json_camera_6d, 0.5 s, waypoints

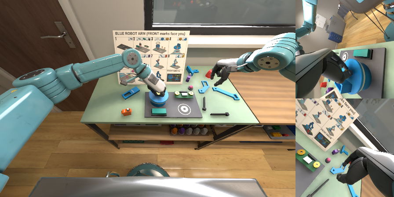R 323 -87 477, 0 59 80, 0 -80 59, 17, tips 15 24 124, 16 70 125, 6 44 74. L 56 -24 507, 21 35 91, -83 -43 36, 0, tips 23 -37 122, 17 -58 123, 6 -45 63. Base. Camera 1275, 0 -60 -80
{"right": {"position": [0.323, -0.087, 0.477], "rotation": [-1.000, -0.003, 0.001, 0.004, -0.805, 0.594], "gripper": 0.017, "thumb": [0.015, 0.024, 0.124], "index": [0.016, 0.070, 0.125], "middle": [0.006, 0.044, 0.074]}, "left": {"position": [0.056, -0.024, 0.507], "rotation": [-0.521, 0.829, -0.203, -0.827, -0.432, 0.360], "gripper": 0.000, "thumb": [0.023, -0.037, 0.122], "index": [0.017, -0.058, 0.123], "middle": [0.006, -0.045, 0.063]}, "base": [0.000, 0.000, 0.000]}

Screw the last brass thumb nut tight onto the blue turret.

{"right": {"position": [0.324, -0.087, 0.478], "rotation": [-1.000, -0.008, 0.004, 0.009, -0.805, 0.593], "gripper": 0.017, "thumb": [0.015, 0.024, 0.124], "index": [0.015, 0.071, 0.125], "middle": [0.006, 0.043, 0.074]}, "left": {"position": [0.058, -0.029, 0.512], "rotation": [-0.515, 0.836, -0.190, -0.829, -0.429, 0.359], "gripper": 0.003, "thumb": [0.022, -0.035, 0.122], "index": [0.017, -0.059, 0.124], "middle": [0.006, -0.045, 0.063]}, "base": [0.000, 0.000, 0.000]}
